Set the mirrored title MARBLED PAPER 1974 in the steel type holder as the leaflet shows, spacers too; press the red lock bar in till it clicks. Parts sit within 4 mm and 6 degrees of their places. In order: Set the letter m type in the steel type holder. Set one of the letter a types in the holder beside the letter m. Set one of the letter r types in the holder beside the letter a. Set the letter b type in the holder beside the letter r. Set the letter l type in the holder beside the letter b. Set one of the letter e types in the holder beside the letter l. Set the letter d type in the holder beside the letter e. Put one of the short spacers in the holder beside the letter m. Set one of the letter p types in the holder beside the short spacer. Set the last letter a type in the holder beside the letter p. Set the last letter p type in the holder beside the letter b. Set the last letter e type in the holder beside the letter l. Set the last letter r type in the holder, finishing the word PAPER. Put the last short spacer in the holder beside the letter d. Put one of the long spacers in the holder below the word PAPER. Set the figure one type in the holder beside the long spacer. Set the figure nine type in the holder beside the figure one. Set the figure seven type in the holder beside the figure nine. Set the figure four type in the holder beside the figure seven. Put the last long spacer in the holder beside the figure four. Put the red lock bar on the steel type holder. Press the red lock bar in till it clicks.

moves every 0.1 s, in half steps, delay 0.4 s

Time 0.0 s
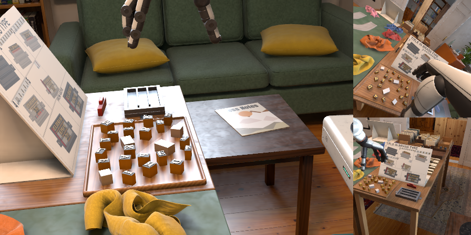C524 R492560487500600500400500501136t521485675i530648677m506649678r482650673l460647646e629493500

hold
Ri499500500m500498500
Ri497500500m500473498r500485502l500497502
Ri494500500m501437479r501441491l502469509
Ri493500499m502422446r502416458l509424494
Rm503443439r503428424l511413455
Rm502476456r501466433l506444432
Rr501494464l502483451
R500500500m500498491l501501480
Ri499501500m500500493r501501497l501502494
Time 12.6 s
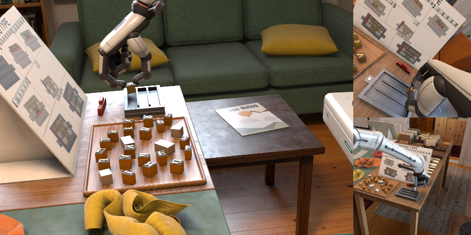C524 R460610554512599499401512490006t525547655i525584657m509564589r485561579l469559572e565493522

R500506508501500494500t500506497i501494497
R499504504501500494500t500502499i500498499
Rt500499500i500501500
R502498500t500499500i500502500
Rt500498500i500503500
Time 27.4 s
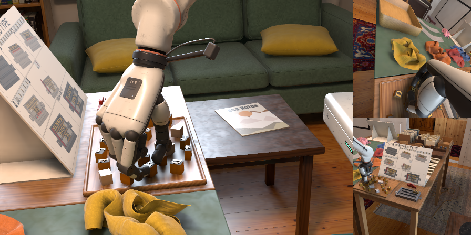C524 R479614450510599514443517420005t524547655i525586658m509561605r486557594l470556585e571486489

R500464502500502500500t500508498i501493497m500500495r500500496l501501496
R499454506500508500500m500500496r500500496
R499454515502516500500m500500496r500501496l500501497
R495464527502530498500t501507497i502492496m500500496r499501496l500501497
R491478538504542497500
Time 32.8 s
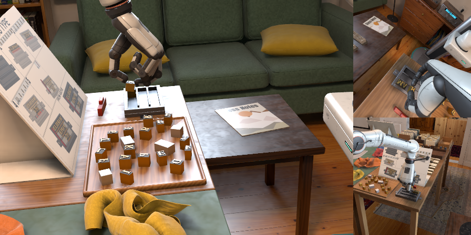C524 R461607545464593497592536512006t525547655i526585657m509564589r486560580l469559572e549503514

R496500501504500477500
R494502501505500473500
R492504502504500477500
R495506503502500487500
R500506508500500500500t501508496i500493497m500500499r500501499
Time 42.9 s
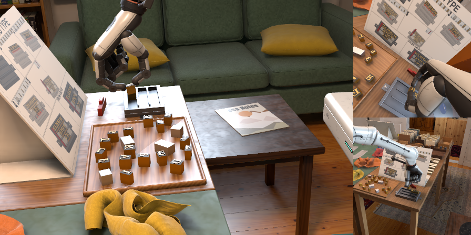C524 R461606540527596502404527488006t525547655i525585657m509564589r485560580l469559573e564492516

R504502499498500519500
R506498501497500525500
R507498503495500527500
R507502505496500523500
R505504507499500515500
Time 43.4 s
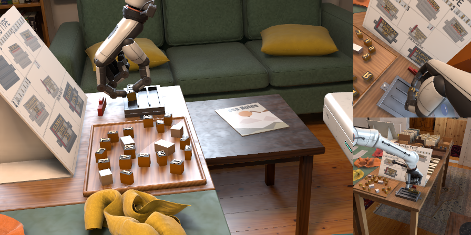C524 R461611541523597501404523487006t525547655i525584657m509564589r485560580l469559573e563493517

R502506508498500502500
R500506508501500494500t501507497i501495498
R499504506501500494500t500502499i500498499
Rt500499500i500501500
Ri500502500
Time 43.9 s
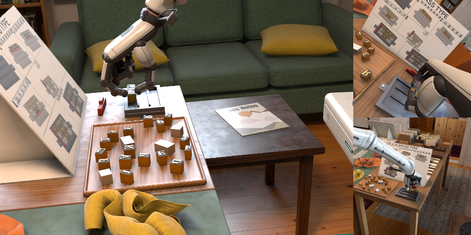C524 R461612542505600499401505487006t525547655i525584657m509564589r485560580l469559573e569489517

Rt499498500i499503501
Rt500497500i500503500
Rt500497500i500503500
Ri500503500m500499503r500499502l500499502
Rt499500500m500498509r500499505l501497504
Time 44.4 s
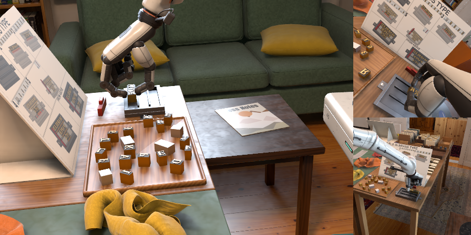C524 R461613543508600499401508487008t525546655i525585657m509564589r485560580l469559573e568490518

Rt499501500m500497510r500499505l500499504
Ri500500499m500498511r500498509l501498507
Rm499500508
Rr500499507l501500504
R502494498m500501503r500500503l501500502
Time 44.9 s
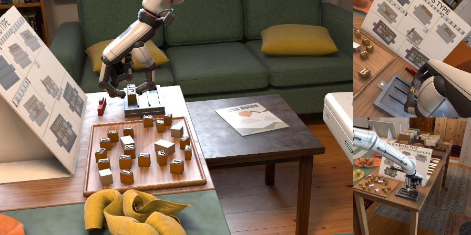C524 R461613543508600499401508487012t525543655i525590657m509563594r486559583l469557576e568490518

R502480489500496500500i500499500r500500503l501500502
R499464476500490502500
R495464456500482502500l500499502
R494476440501474504500
R491486422499466504500
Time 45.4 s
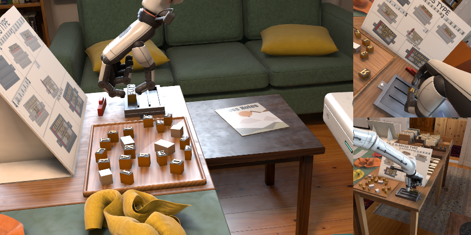C524 R461611542508600499401508486011t524544655i525590656m509562605r486557593l470556583e568489518

R490490408499460504500
R489496404499458504500
R488498400497456505500
R489500404495458503500
R489498406495458503500
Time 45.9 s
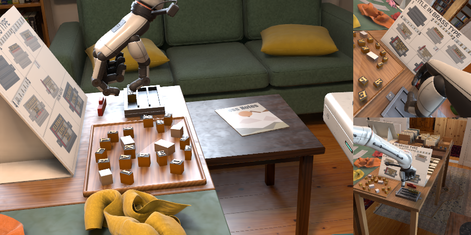C524 R459605527505600501407505464010t524544655i525589656m509562605r486557594l469555585e569488514

R489498404496458503500
R487498405496460503500
R487502405496458501500
R488504409496460501500
R489510416496464501500
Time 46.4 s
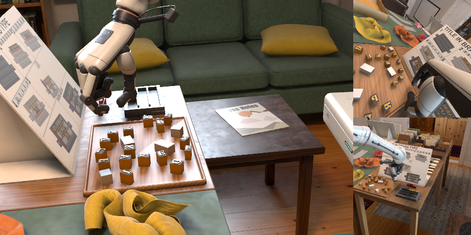C524 R454605498501600502432502427010t524544655i525589656m509562605r486557594l469555585e562491508

R492514428496468501500
R493516446498476500500
R494516460498482500500
R497512476498490500500
R500504490498496500500
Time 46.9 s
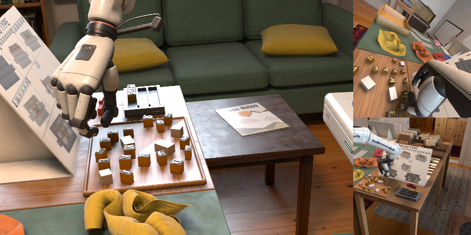C524 R451607475500600501460501408010t524544655i525589656m509562605r486557594l469555585e554497503

R501500496
hold
hold
hold
hold
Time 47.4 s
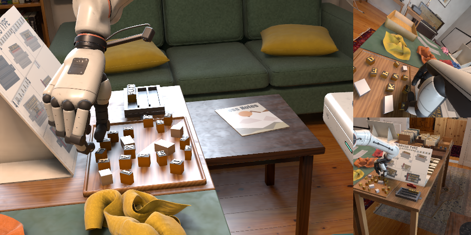C524 R450610467500600500472500404010t524544655i525589656m509562605r486557594l469555585e548502499

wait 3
R512500500
R524504497
R524508495
R514512497
R506510499
R504508499t500503500i500498500
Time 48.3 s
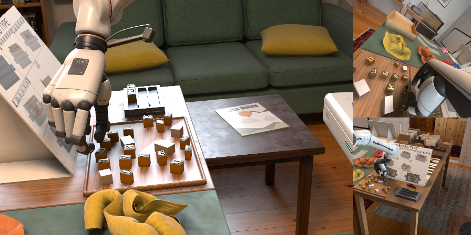C524 R450610467500600500472500404010t524544655i525589656m509562605r486557594l469555585e549502499

Rt500505500i500495500
hold
Rt500504500i500495500
Rt500499499i500499499
Rt501502498i501497498m500500498r500500498l501501498
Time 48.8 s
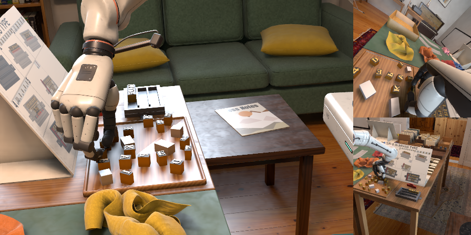C524 R453613466500600500472500404010t524544655i525589656m509562605r486557594l469555585e550501499

Rt501505497i501494497m500499495r500500496l501501496
Rt501507497i501494497r500500496
R502496502i501493497m500500495r500500496l501501496
R502480502t501508497m500500495r500500496l501501497
R503464504500502500500r500501496l501501497
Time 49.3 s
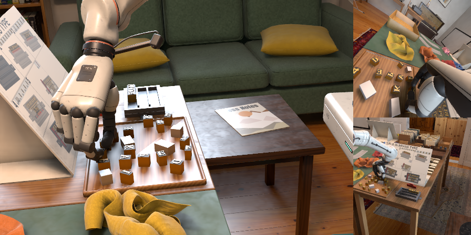C524 R453613466500600500472500404005t524547655i525585656m509562605r486557594l469555584e550501499

R502454512502506500500m500500496r500501496l500501497
R505458524504512497500m500500496r500501496l500501497
R505466544505520497500
R507478566507530496500m500501496r500501496l500501497
R511488584509540494500
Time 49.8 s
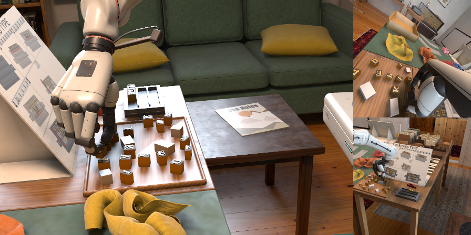C524 R454610466499600500471500404005t525547655i525585656m509561596r486557587l470557578e551499499

R511494598511546492500
R510496602509548492500m500502498r499502498l500501499
R511498604509548494500
R510498602507548495500
R511498604507548493500
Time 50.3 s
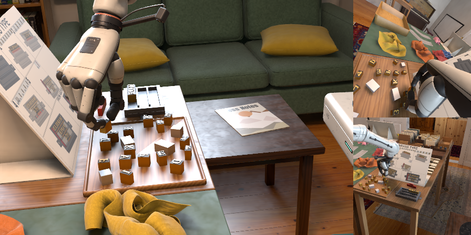C524 R455603481504600505449506414005t525547655i525585656m509562591r486558581l469559574e559493502

R511500604505548493500
R510502602505546495500
R510506592504542497500
R509508578504536499500
R508508560504528499500
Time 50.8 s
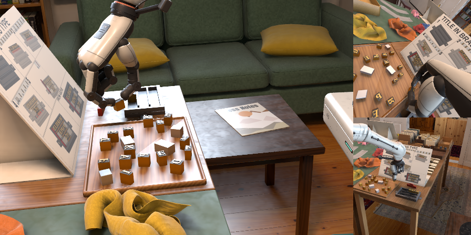C524 R459602509514599506417515446006t525547655i525585656m509564589r486560580l469560573e566489508

R505508544504520499500
R504506528502512500500
R503504516502506500500
hold
hold
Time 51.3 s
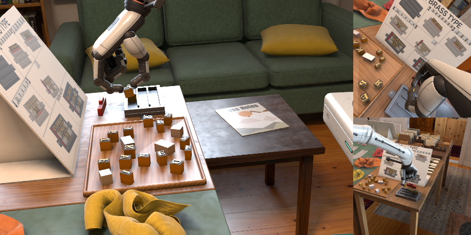C524 R461604532519598501404518480006t525547655i525585656m509564589r486560580l469560573e568489513

hold
hold
hold
hold
hold
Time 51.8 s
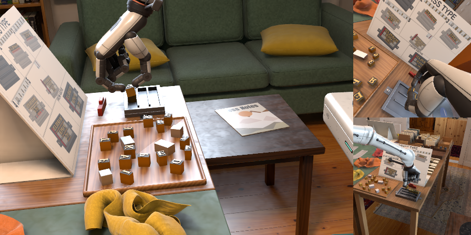C524 R461606536519598500403519487006t525547655i525585656m509564589r486560580l469560573e568489514

R504506501
R505516503
R505520503
R503516504498500502500
R502508502498500511500
R504502499497500517500
R506500499496500523500
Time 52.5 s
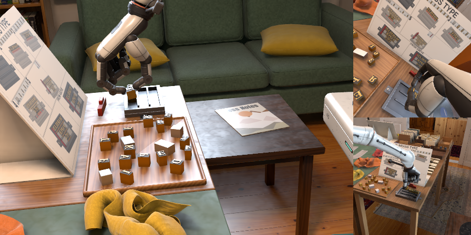C524 R462609536519598501403519486006t525547655i525585656m509564589r486560580l469560573e567490515

R507500503497500525500
R507502507498500523500
R505504507497500517500
R503506505499500504500
R500506508501500494500t500507497r500501499
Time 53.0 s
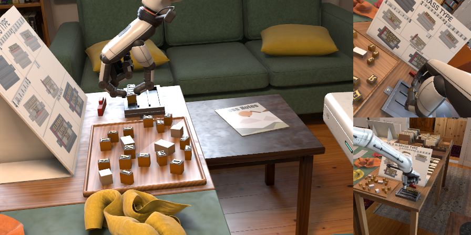C524 R462610536505600498401505486006t525547655i525585656m509564589r486560580l469560573e570488515

R499504506t500503499i501497499
Rt500499500i500501500r500499500
R502498500t500499500r500499500
Rt500498500i499502500
Rt500497500i499504500m500499504r500499502l500499502
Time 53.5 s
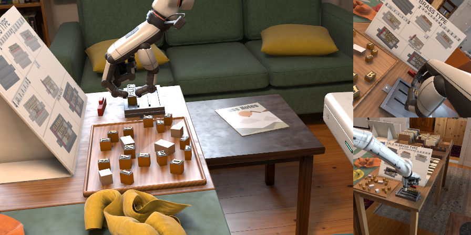C524 R462612538499600498401499486006t525547655i525585656m509564589r486560580l469560573e572487516

Rt500498500m500499508l501497507
Rm500499508r500498508l500498505
Rm499500509l501498507
Rm499499508l501499505
Rm500498506r500500503l501498504
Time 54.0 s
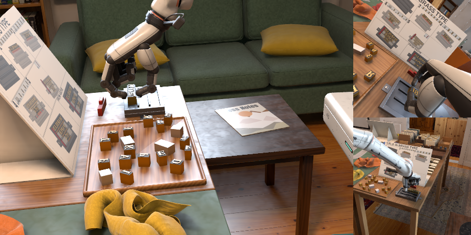C524 R462612539499600498401499486010t525545655i525588656m509564591r486559581l468559574e571487516

Rm500499504r500500503l501499503
Rr500500503
Rm500501502r500500503l501500502
R503486493500496500500r500500503
R505468485500490500500
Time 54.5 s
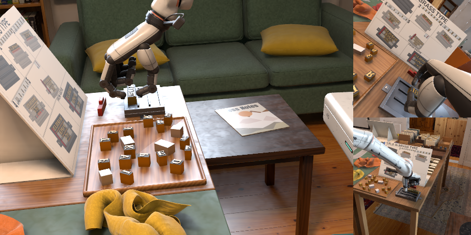C524 R462612539499600498401499486010t525544655i525590656m509561603r486557589l469556583e571487516

R510464467500480500500
R514474448500468500500
R517484431502456500500
R520490418500448500500
R523496410500444498500
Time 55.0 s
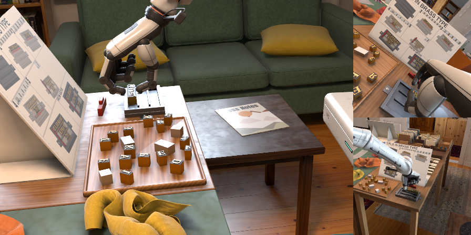C524 R462608536499600498402499480011t525544655i525590656m509562605r486557593l470555585e573487516

R523498410500442498500
R523500410498442500500
R523500412498444500500
R523500412498444498500
R523498410498442498500
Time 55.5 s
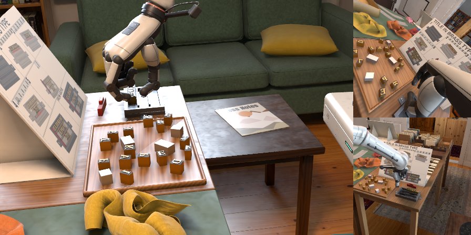C524 R467605515500600500420500439011t525544655i525590656m509562605r486557594l470555585e574485512

R521500412498442498500
R521500412498444498500
R523502410498444498500
R523504410498442498500
R520508418498446498500
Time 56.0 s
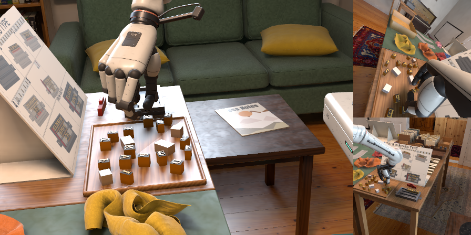C524 R473605489499600501468500405011t525544655i525590656m509562605r486557594l470555585e567488506

R518512429500454498500
R515516444500464498500
R512518457498474498500
R507514474498484498500
R505508487498490500500
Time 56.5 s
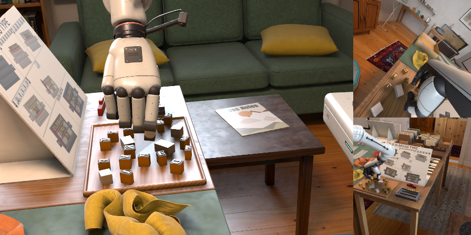C524 R478606468499600500514501401011t525544655i525590656m509562605r486557594l470555585e560492500

R503502495498496500500
hold
hold
hold
hold
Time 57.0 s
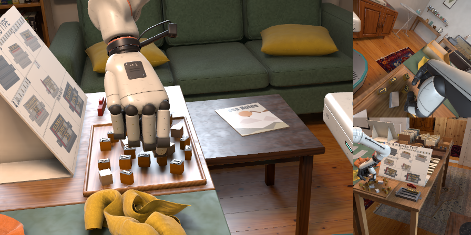C524 R480610459499600500533500406011t525544655i525590656m509562605r486557594l470555585e555496495

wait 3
R514500507
R524504509500502500500
R524510509
R517512505
R509512502
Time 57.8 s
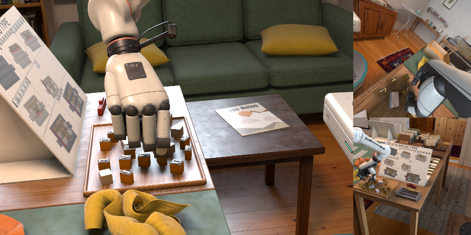C524 R480610459500600500533500406011t525544655i525590656m509562605r486557594l470555585e555496495

R502508502t499503500i500497500
R502504502t500505500i501495500
hold
Rt500503500i500495500
Rt500499499i500499499
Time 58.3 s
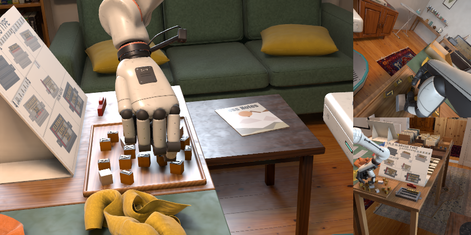C524 R484613461500600500532500405010t525544655i525590656m509562605r486557594l470555585e557495496

Rt500502498i500497498m500500498r500500498l500500498
R502496502m500500495r500500496l500500496
R502482502t501503499i501496499r500500496l501500496
R500464502500502500500t501504499m500500495r500500496l501501496
R498454509502506500500t501505498i501495498m500500496r500501496l501501497
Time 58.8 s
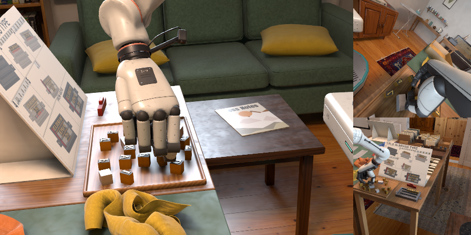C524 R485614461500600500532500405005t524547655i525586657m509562605r486557594l470555585e557495496

R496454519502514502500t500506498m500500496r500501496l500501497
R491466535504526501500i501494497m500500496r500501496l500501497
R486478550506536501500t501507497i501493497m500500496r500501496l500501497
R480488563508546500500t501508497m500500496l500501497
R478492574510552500500m500500496r499501497l500501497
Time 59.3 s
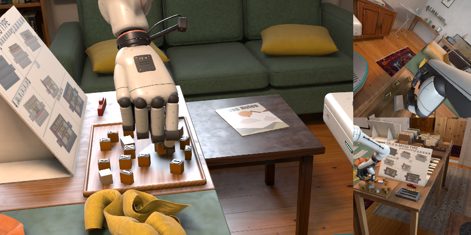C524 R484606462499600501529501404005t525547655i526585656m509562598r486557587l470556579e560493496

R477496578510556498500
R475498578510556498500t501508496i501492497m500501497r499502498l500501498
R473498579508556498500
R475498578508556498500
R475500580508558498500m500501499r500502498
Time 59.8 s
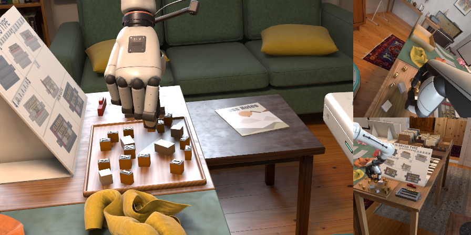C524 R479602478502600508488508401005t524547655i525585657m509562592r486559582l469558574e567488501

R475498578508556498500
R475496578506554499500
R474496583506558499500
R474498583504558499500
R475502578504556499500
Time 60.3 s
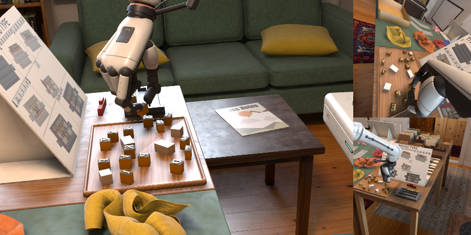C524 R472603500511599510439515422006t525547655i525585657m509564589r486561580l469559573e571486506

R478504574504550499500
R482506561504542501500
R487508546502532502500
R490510533502522502500
R494506522502514502500
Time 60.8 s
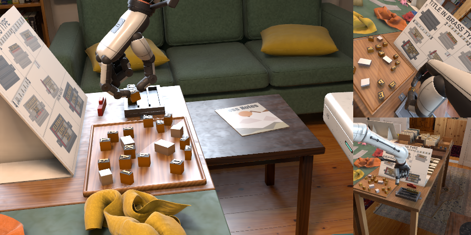C524 R465603522519598504408519464006t525547655i525585657m509564589r486561579l469559573e571486510

R498502513504508501500
R501500504
hold
hold
R502498500500500500500
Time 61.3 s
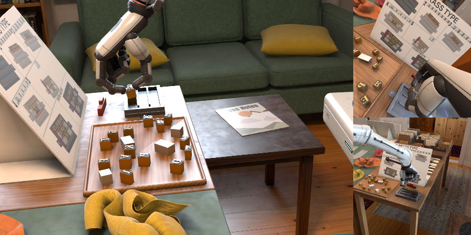C524 R462605532519598500403518487006t525547655i525585657m509564589r486561579l469559573e569488513

hold
hold
R503508504498500500500
R504516507496500501500
R503520505
R502516502
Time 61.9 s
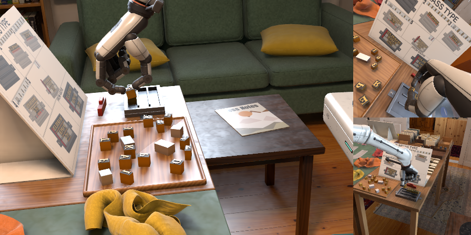C524 R462605532519598500402519488006t525547655i525585657m509564589r486561579l469559573e569488512

R504508499500500508500
R504502499497500517500
R506498501496498523500
R507502503497500525500
R507502505496500523500
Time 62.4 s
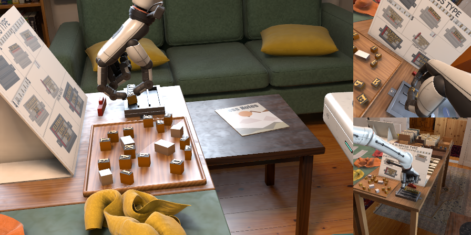C524 R462610533518598499402518488006t525547655i525585657m509564589r486561579l469559573e567489514

R507504507497500517500
R502504508499502506500
R500506508499500496500t500507497i501493496
R499504506500500492500t500503499i501497499
Rt500499500i500501500
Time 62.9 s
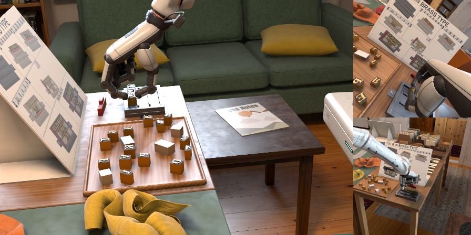C524 R463611533498600496401498487006t525547655i525585657m509564589r486561579l469559573e573486514

hold
Rt500498500i500502500
Rt500497500i499504500m500499502r500499501l500499501
Rm500499508r500497504l500499502
Rm500497511r500495506l501497508
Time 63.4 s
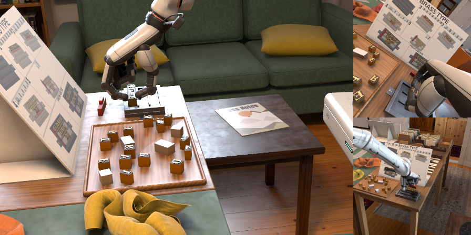C524 R462612535500600497401500488006t525547655i525585657m509564589r486561579l469559573e572487515

Rm500498511r500498509l501498505
Rm500500508r500499506
R502500500m500500503r500500504l501498504
Rt500501500m500501503r500500503
Rr500500503
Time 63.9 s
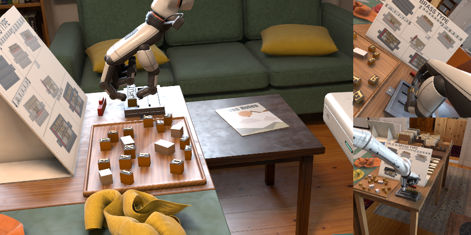C524 R462612535500600497401500488010t525544655i525589657m509561598r486557584l469556577e572487515

Rr500500503l501501502
Rr500500503
Rr500500502l500501502
R502496498
hold
hold
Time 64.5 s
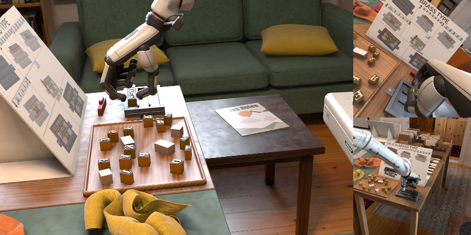C524 R462612535500600497401500488010t525544655i525589657m509562605r486557592l470555583e572487515

hold
R502484500
R502470498
R506468491
R510474480502504498500
R516482460501508496500
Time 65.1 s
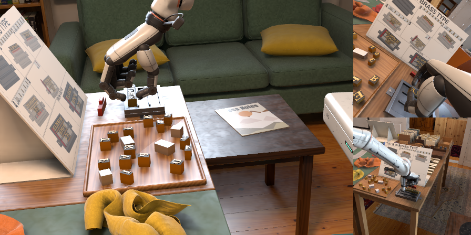C524 R462612535500600496401500488010t525544655i525589657m509562605r486557594l469555585e572487515

R523486442501510494500
R529492429502512491500
R531496420502512491500
R534498414502514491500
R532498416502514491500
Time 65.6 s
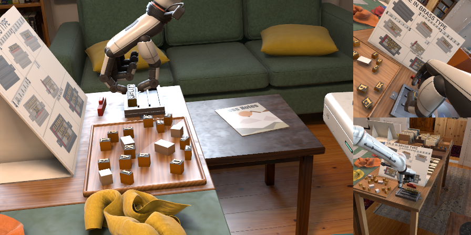C524 R465605528502600497400502492010t525544655i525589657m509562605r486557594l469555585e577484511

R534498414500516492500
R534498414500516492500
R536498413500516492500
R535498411501516494500
R536500413499516494500
